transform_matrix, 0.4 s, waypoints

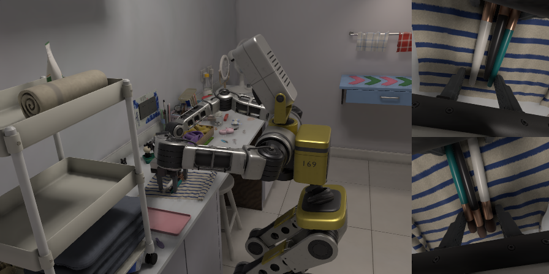R 473 13 777, 0 0 -100, 100 5 0, 53. L 469 121 778, 1 0 -100, -100 -5 -1, 52. Base. Camera -159 1219 1492, 35 -86 -37, -93 -36 -6
right matrix: -0.054 0.999 0.002 0.473 0.999 0.054 0.001 0.013 0.001 0.002 -1.000 0.777; gripper: 0.053
left matrix: 0.051 -0.999 0.006 0.469 -0.999 -0.051 -0.003 0.121 0.004 -0.006 -1.000 0.778; gripper: 0.052
base: 0.000 0.000 0.000

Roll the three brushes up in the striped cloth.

right matrix: -0.053 0.999 0.003 0.482 0.999 0.053 0.002 0.013 0.001 0.003 -1.000 0.777; gripper: 0.052
left matrix: 0.051 -0.999 0.006 0.477 -0.999 -0.051 -0.003 0.119 0.003 -0.005 -1.000 0.777; gripper: 0.045
